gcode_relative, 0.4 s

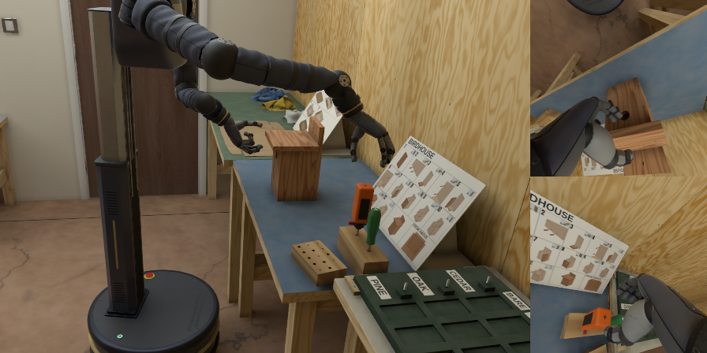R 712 -348 298, 1 -5 -100, 98 -20 2, 60, tips 14 9 124, 21 84 126, 4 84 125, -13 85 122, -28 87 109. L 391 28 220, 94 34 -6, -4 27 96, 60, tips 15 -9 124, 24 -84 125, 6 -84 125, -10 -40 66, -22 -40 59. Base. Camera 468 -1525 723, -3 92 -39, 100 5 6

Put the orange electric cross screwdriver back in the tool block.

T1 G91 G1 X0.0 Y0.0 Z1.2 A0.0 B0.0 C0.0 S60.1
T2 G91 G1 X-19.4 Y42.2 Z-1.1 A-10.9 B3.2 C8.4 S59.5
